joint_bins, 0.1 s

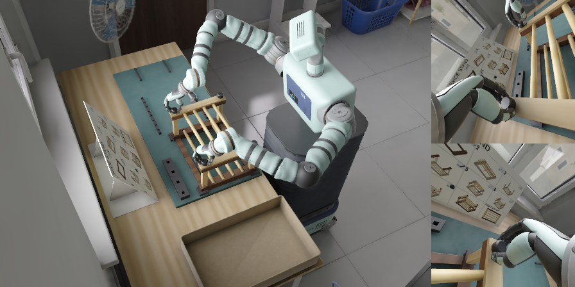R joints 123 62 -111 101 99 -81 121, 600 -215 199, -1 1 -100, 87 -50 -1, 21, tips 12 22 104, 18 56 105, 4 55 105. L joints 90 55 -62 92 104 -73 32, 599 95 202, 0 1 -100, -71 71 1, 20, tips 13 -23 104, 18 -57 105, 3 -55 105. Torso joints 187. Base. Camera 1005 1002 1489, -29 -58 -76, -90 43 1

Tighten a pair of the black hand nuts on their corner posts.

133 110 117 109 160 107 166 18 128 128 128 128 128 128 128 128 128 127 117 136 104 162 104 76 19 128 128 128 128 128 128 128 128 128 128 128 128 128
